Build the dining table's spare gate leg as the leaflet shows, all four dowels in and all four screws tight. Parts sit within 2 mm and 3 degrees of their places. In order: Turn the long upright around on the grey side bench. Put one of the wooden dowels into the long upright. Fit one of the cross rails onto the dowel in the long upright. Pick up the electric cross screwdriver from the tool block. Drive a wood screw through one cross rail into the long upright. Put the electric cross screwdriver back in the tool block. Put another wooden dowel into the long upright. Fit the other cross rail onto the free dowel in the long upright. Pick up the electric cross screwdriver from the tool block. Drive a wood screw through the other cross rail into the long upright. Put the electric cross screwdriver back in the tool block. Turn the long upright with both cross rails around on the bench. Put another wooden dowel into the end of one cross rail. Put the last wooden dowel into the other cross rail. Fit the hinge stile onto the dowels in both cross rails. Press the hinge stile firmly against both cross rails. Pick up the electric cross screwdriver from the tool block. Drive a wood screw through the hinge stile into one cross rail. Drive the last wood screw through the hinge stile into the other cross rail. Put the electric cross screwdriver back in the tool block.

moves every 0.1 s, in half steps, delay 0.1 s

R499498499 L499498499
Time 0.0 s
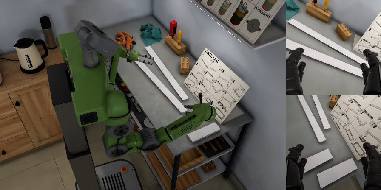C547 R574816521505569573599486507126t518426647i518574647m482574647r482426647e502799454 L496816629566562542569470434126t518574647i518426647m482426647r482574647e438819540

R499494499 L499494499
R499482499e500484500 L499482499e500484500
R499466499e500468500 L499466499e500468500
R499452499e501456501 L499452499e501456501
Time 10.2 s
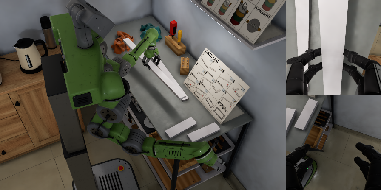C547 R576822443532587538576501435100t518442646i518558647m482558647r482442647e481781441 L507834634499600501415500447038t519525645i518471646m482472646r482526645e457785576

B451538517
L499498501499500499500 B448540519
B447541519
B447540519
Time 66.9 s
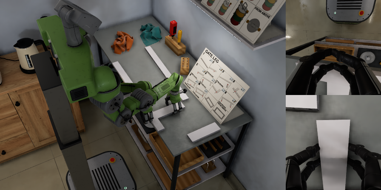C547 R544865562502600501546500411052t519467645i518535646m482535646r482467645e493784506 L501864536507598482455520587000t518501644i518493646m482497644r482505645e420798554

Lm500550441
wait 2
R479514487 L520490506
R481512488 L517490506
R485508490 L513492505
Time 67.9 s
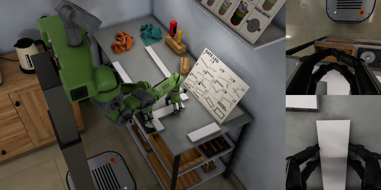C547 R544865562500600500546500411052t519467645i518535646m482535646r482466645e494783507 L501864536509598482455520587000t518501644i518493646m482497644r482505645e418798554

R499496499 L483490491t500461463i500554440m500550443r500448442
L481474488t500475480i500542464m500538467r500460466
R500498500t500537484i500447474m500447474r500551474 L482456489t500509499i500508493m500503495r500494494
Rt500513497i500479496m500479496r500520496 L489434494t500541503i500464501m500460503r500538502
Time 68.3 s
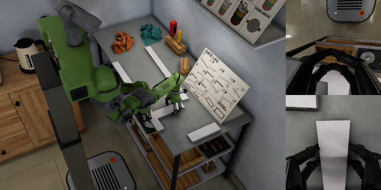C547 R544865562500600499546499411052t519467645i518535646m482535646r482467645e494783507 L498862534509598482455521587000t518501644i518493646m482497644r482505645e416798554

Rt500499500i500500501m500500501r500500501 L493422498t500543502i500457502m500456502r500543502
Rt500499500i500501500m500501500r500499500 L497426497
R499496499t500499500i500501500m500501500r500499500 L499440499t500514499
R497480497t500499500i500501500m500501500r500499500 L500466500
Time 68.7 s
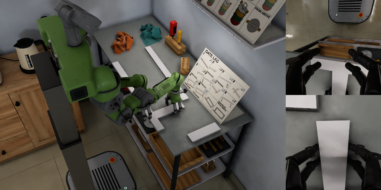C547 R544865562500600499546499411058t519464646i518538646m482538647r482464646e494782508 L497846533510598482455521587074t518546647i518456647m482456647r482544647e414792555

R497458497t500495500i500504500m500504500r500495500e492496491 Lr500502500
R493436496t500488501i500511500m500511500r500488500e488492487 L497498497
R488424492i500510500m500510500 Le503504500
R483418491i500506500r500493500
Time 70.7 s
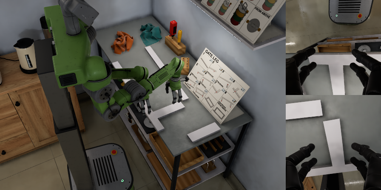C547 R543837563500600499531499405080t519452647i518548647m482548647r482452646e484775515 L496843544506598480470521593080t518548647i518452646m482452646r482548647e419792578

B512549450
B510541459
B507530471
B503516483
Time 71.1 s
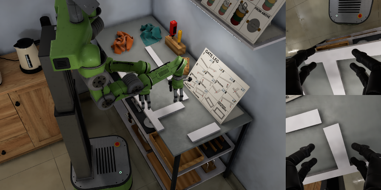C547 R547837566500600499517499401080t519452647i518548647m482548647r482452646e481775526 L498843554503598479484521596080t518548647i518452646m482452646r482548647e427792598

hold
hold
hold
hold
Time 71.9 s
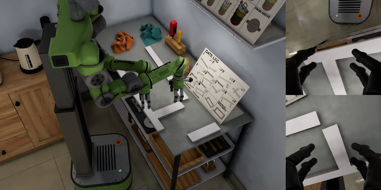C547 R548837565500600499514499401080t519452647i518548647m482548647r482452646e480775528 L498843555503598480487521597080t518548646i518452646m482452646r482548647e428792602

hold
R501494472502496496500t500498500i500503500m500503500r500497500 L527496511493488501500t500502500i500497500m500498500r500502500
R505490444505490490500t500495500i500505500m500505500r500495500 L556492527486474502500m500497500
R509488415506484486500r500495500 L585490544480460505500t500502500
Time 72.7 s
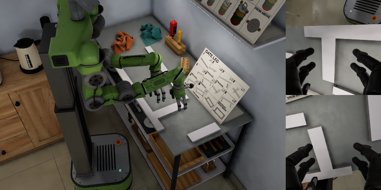C547 R551834541514599507530502405090t519447647i518552647m482552647r482447646e468782513 L523840568510592461449538577084t518550647i518450646m482450646r482550647e441791601

R513482382506478480500e481516474 L557486602472442502500e513504523
R510484384505478479500 L544486612470442500500
R511484391506480480500 L537486616470442500500
R507486408505482485500 L527488617470442500500
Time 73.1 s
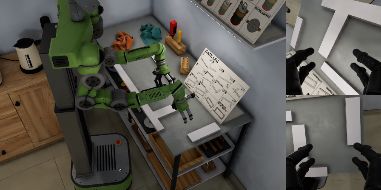C547 R554830519525596514544502410090t519447647i518552647m482553647r482447646e463785506 L534837586525584451426549546085t518550647i518450646m482449646r482550647e443791605

R508490430502486487500 L521486617470442498500
R504494461 L516488619470442498500
R500498486500498497500 L511488621470442498500
L506488620469442496500
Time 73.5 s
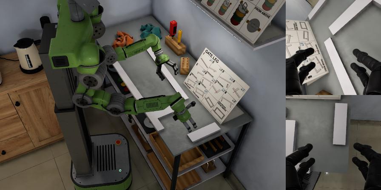C547 R556828504532593520552500415090t519447647i518552647m482553647r482447646e461786501 L540834611546572448416554501085t518550647i518450646m482449646r482550647e441792610

L502488619469440493500
L499486619469440493500
L495486617471442492500
L492488617471442492500
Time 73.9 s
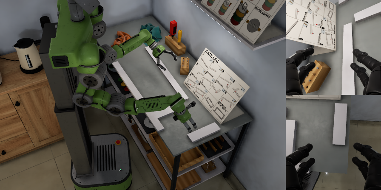C547 R556828504532593520553500415090t519447647i518552647m482553647r482447646e461786501 L541831640571557459430551449085t518550647i518450646m482449646r482550647e439793614

L488488616471442492500
L485486616471442489500
L481486614472442488500
R497498500 L475486614472442485500
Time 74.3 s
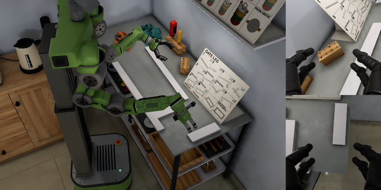C547 R556828504532593520553500415090t519447647i518552647m482553647r482447646e461786501 L539828665587544481462539416085t518550647i518450646m482449646r482550647e437794617

L472486611472442485500
L465488606474442484500
L460488603475442482500
L454488600475444482500
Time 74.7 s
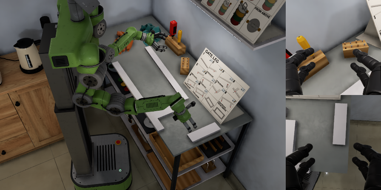C547 R556828504532593520553500415090t519447647i518552647m482553647r482447646e461786501 L533825689594533510503523403085t518550647i518449646m482449646r482550647e435796617

L456490596477446481500
L476494588481452482500
L500500579485462487500
L537504566490476493500
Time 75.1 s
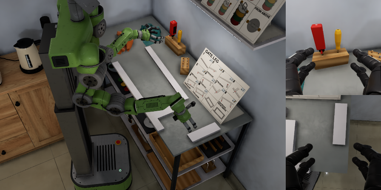C547 R556828504532593520553500415090t519447647i518552647m482553647r482447646e461786501 L526824708590526536535506407085t518550647i518449646m482449646r482550647e434796618

L562512554494486497500
L568510541
L558510527
L535504511
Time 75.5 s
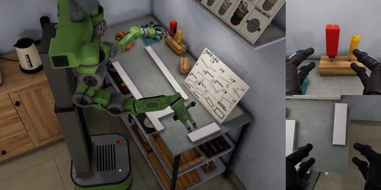C547 R556828504532593520553500415090t519447647i518552647m482553647r482447646e461786501 L536825721586524545546499411085t518550647i518449646m482449646r482550647e442795629

hold
hold
L500496494
hold
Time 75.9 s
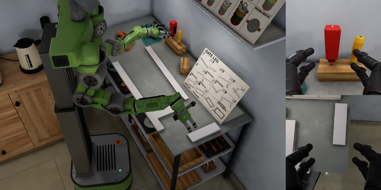C547 R556828504532593520553500415090t519447647i518552647m482553647r482447646e461786501 L540826723586525545546500411085t518550647i518449646m482449646r482550647e445795632

hold
R500500500 L501500499
L503500497
R499500499
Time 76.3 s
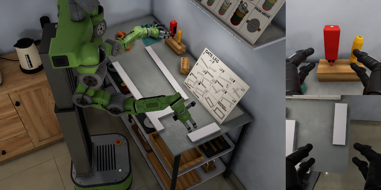C547 R556828504532593520553500415090t519447647i518552647m482553647r482447646e461786501 L540826723586525545546500411085t518550647i518449646m482449646r482550647e445795632

hold
hold
hold
Re500488500 L508502509501498499500t500494500i500505500m500506500r500495500e510490510
L518506519501496499500
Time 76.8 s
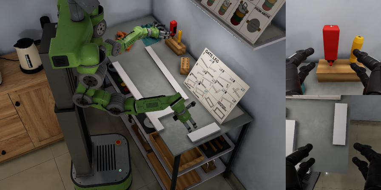C547 R556829504532593520553500415090t519447647i518552647m482553647r482447646e461786501 L541826723586525545546500411084t518550647i518450646m482449646r482550647e446794632

L527508526501494499500i500505500m500506500
R499500499 L533512527500494500500i500505500m500505500r500495500
L536508524i500504500
L533504521t500499500
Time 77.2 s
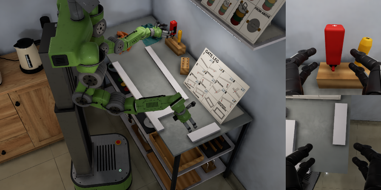C547 R556829504532593520553500415090t519447647i518552647m482553647r482447646e461785501 L546829728585524548549500413074t518544647i518455646m482456646r482545647e450793637

L528502515t500497500i500506500m500506500r500494500
L521498511t500486499i500522497m500521497r500479497
L510498505t500496500i500506500m500506500r500494500
Lt500502500i500494500m500494500r500506500
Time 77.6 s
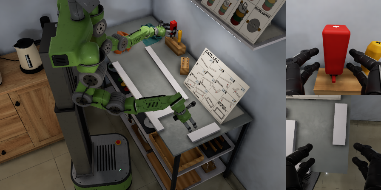C547 R556828504532593520553500415090t519447647i518552647m482553647r482447646e461785501 L553830732584524548550500413060t518540646i518464646m482464646r482536646e456792642

L499498499r500513501
Lr500508500
hold
hold
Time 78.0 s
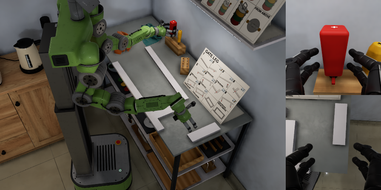C547 R556828504532593520553500415090t519447647i518552647m482553647r482447646e461785501 L553830732584524548550500413066t518541646i518459646m482459646r482541647e456791643

hold
L497496497
L496496498
hold
hold
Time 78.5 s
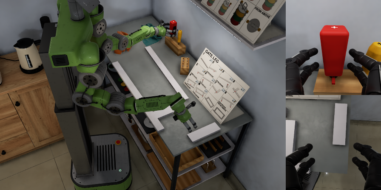C547 R556828504532593520553500415090t519447647i518552647m482553647r482447646e461785501 L553830733584524548550500413068t518542646i518458646m482458646r482542646e456791643

hold
L499498496t500494500i500506500m500506500r500494500
L502498496t500489500i500511500m500511500r500489500
Lt500488500i500512500m500512500r500488500
Lt500488500i500512500m500512500r500488500
Lt500495499i500508499m500507499r500492499
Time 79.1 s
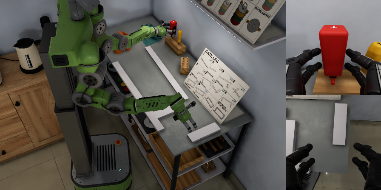C547 R556828504532593520553500415090t519447647i518552647m482553647r482447646e461785501 L554830732584524548550500413049t518532647i518467646m482467646r482533647e456791643

Lt500478492i500531489m500531489r500468488
Lt500462480i500551469m500551470r500449469
L497496497t500452468i500561451m500560451r500439450
L497484497t500453469m500559452
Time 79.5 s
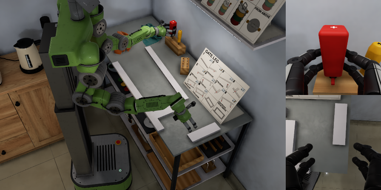C547 R556828504532593520553500415090t519447647i518552647m482553647r482447646e461785501 L554830732584524548550500413035t518525645i518474645m482474645r482526646e456791643

L497472497t500454470i500559452r500441451
L497454500t500455471r500442453
L497446497i500560452
L497438497
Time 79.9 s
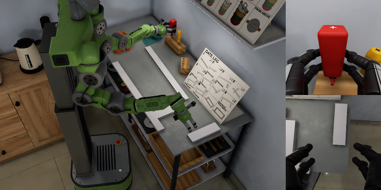C547 R556828505532593520553500415090t519447647i518552647m482553647r482447646e461785501 L554824732584524548550500413034t518524644i518474645m482474645r482524645e456788642

L497438497
L492440494
L486438491
L474436484
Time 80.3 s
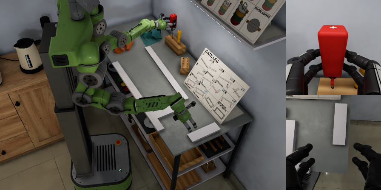C547 R556828505532593520553500415090t519447647i518552647m482553647r482447646e461785501 L553813732584524548550500413034t518524644i518474645m482474645r482524645e454782640

L463432477
L457440474
L463450477
L476472486
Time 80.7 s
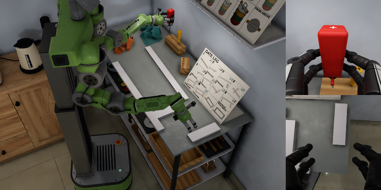C547 R556828504532593520553500415090t519447647i518552647m482553647r482447646e461785501 L545800728584524548550500413034t518524644i518474645m482474645r482524645e448778633

hold
hold
hold
L507496472501506499500
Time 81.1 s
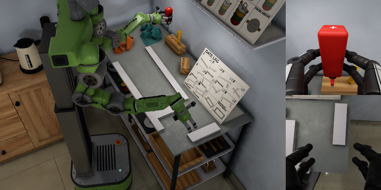C547 R557828505532593520553500415090t519447647i518552647m482553647r482447646e461785501 L544799727584524548550500413034t518524644i518474645m482474645r482524645e447778633

L515496442501510499500
L524496415500516500500
L529494399500520500500
L534498389499522499500
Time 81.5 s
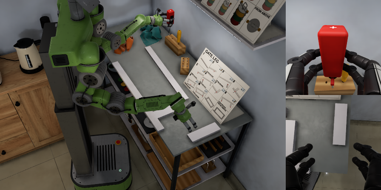C547 R556828505532593520553500415090t519447647i518552647m482553647r482447646e461785501 L547799717587524543544500410034t518524644i518474645m482474645r482524645e446779628

L536500387499522499500
L538498385500522500500
L538498385500524500500
L536498387500524500500
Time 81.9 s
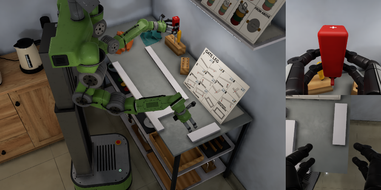C547 R557828504532593520553500415090t519447647i518552647m482553647r482447646e461785501 L556799690593524528528500404034t518524644i518474645m482474645r482524645e442781618

L536498387501524499500
L535498385500524497500
L535500388499524499500
L532506402500520500500
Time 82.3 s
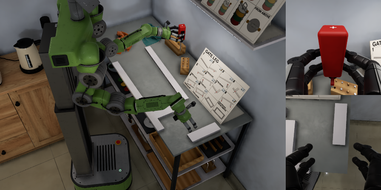C547 R556828504532593520553500415090t519447647i518552647m482553647r482447646e461785501 L563799670596524514514500401034t518524644i518474645m482474645r482524645e441782614

L524514420500516500500
L513528447500512500500t501456472m500560451
L507536472
L502536490
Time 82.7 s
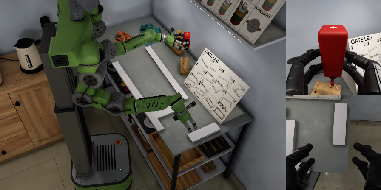C547 R556829504532593520553500415090t519447647i518552647m482553647r482447646e461785501 L569804652597524502502500400034t518524644i518474645m482474645r482524645e442784612

L499530496499502499500
L497516500
hold
hold
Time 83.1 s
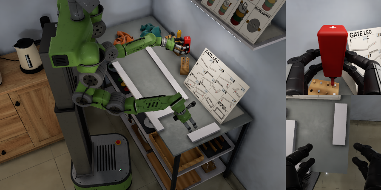C547 R557828504532593520553500415090t519447647i518552647m482553647r482447646e461785501 L570809651597523501501500400034t519524644i518474645m482474645r482524645e442787612

hold
L490498495
L485500492
L481500491
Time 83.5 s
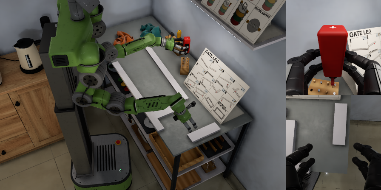C547 R557829504532593520553500415090t519447647i518552647m482553647r482447646e461785501 L568810651597524501501500400034t519524644i518474645m482474645r482524645e441787611

L483500491
Re503498500 L489502494e493512496
Re503496500 L494504497e499516499
L497506500
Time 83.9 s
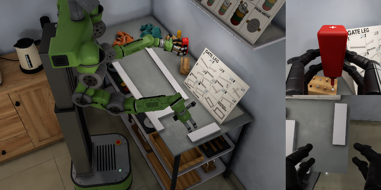C547 R556829504532593520553500415090t519447647i518552647m482553647r482447646e461785501 L566810649597523501501500400034t519524644i518474645m482474645r482524645e439788610

L497506500
L497508500
L499508499
L499506499
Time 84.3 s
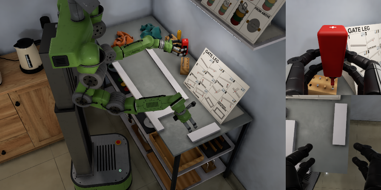C547 R556829504532593520553500415090t519447647i518552647m482553647r482447646e461784501 L566813649597524501501500400034t519524644i518474645m482474645r482524645e439790610

L497504500
hold
hold
hold
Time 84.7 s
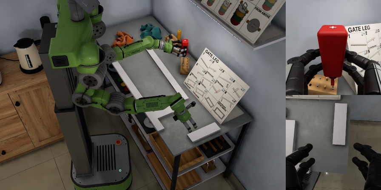C547 R556828504532593520553500415090t519447647i518552647m482553647r482447646e461784501 L566813650597523501501500400034t519524644i518474645m482474645r482525645e439790610

hold
hold
Lt499456473i500560451r500442454
hold
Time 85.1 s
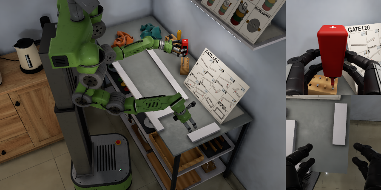C547 R556828504532593520553500415090t519447647i518552647m482553647r482447646e461784501 L566813650597523501501500400034t519524644i518474645m482474645r482524645e439790610

L499500499
L499494499
L499486499
L497474500
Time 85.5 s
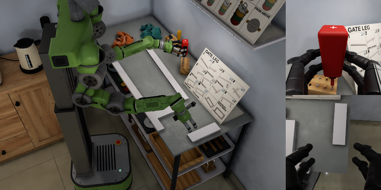C547 R556829504532593520553500415090t519447647i518552647m482553647r482447646e461784501 L566813649597524501501500400034t518524644i518474645m482474645r482524645e439790610

L497462500
L497460500
L499462499
L499462499
